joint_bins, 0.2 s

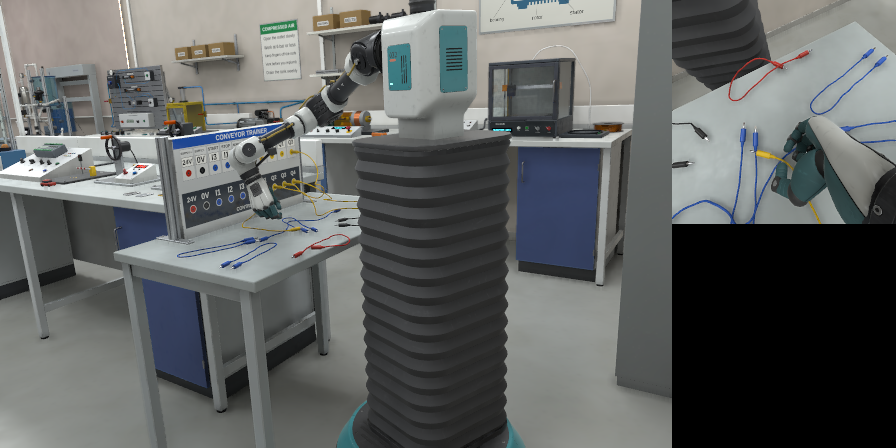R joints -19 63 90 83 -88 -51, 170 -505 847, -64 -16 -75, 38 78 -49, 8, tips 18 31 106, 18 64 107, 7 43 74, -10 40 66, -21 40 59. Torso joints 432. Base. Camera 1004 1099 1256, -53 -81 -25, -83 56 -6

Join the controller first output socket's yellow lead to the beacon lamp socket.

131 128 118 142 124 95 22 128 128 128 128 128 128 128 128 128 128 128 128 128 128 128 128 128 128 128
